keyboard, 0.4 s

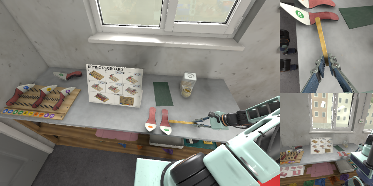R 376 716 355, -45 83 32, 9 -31 95, 13. Base. Head 6 49. Camera 756, 0 75 66, 100 0 0

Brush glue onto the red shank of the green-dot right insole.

> a60 r1 w8 x4
